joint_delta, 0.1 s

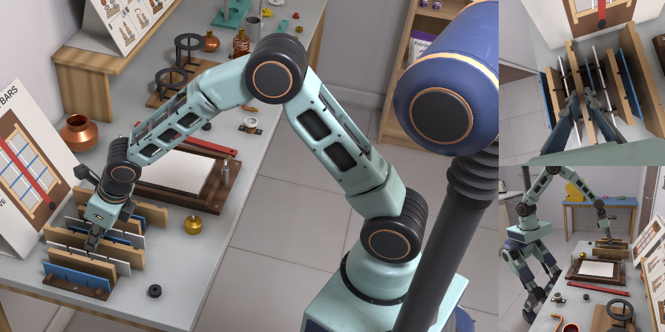R joints -15 38 12 100 -21 24 21, 583 246 820, 32 12 -94, 35 -94 0, 14. Torso joints 276. Base. Camera -145 747 1807, 41 -62 -67, -80 -60 6

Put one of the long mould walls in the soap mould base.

R507484509498507519493486
